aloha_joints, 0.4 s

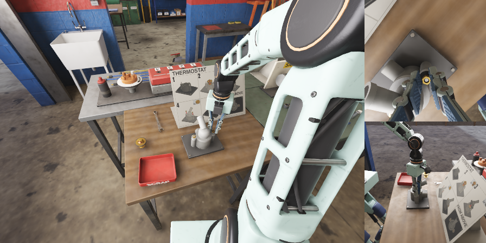R joints 17 16 16 113 -6 51 22, 455 -21 959, 0 -1 -100, -32 -95 1, 16. Torso joints 320. Base. Camera 1 133 1459, 71 -1 -71, -2 -100 0
[0.292, 0.286, 0.286, 1.972, -0.111, 0.897, 0.378, 0.11, 0.320, 0.000, 0.000, 0.000]

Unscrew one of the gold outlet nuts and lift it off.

[0.298, 0.285, 0.293, 1.974, -0.111, 0.896, 0.322, 0.20, 0.320, 0.000, 0.000, 0.000]
